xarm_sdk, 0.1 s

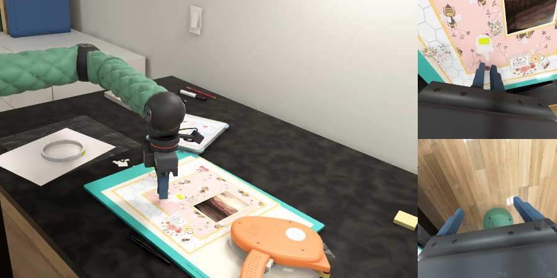R 805 7 174, 0 0 -100, 0 -100 0, 110. L 467 686 43, 0 0 -100, 86 -50 0, 13. Camera 1115 134 603, -61 66 -44, 71 70 8
right.set_servo_cartesian([805.3, 7.4, 174.2, 179.8, 0.1, 0.0])
right.set_gripper_position(850)
left.set_servo_cartesian([467.2, 685.9, 43.0, 179.8, 0.0, 59.9])
left.set_gripper_position(102)

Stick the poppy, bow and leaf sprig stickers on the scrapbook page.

right.set_servo_cartesian([805.2, 7.3, 173.9, 179.9, 0.0, 0.0])
left.set_servo_cartesian([503.7, 679.7, 42.0, 179.9, 0.1, 50.3])
left.set_gripper_position(95)
